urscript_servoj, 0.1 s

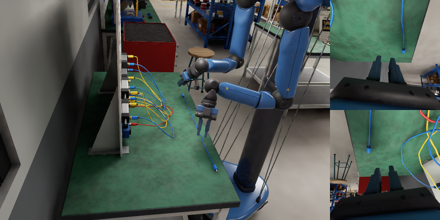R joints -32 -12 116 -41 -104 86, 376 -201 123, 28 -58 -76, 91 42 0, 22. L joints -17 -16 117 -40 -93 78, 380 271 108, 27 59 -77, -91 41 0, 22. Torso joints 804. Base. Camera 729 1107 783, -17 -83 -54, -99 15 7
servoj([-0.5519, -0.2161, 2.0226, -0.7238, -1.8219, 1.5024]) # right
rq_move(194) # right
servoj([-0.3012, -0.2842, 2.0342, -0.6928, -1.6294, 1.3681]) # left
rq_move(194) # left
set_torso([0.804])
set_base([0.000, 0.000, 0.0000])

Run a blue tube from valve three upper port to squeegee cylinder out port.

servoj([-0.5301, -0.2142, 1.9180, -0.6988, -1.8538, 1.6989]) # right
servoj([-0.1374, -0.2924, 1.9641, -0.6951, -1.5982, 1.4467]) # left
set_base([0.000, 0.000, -0.0002])
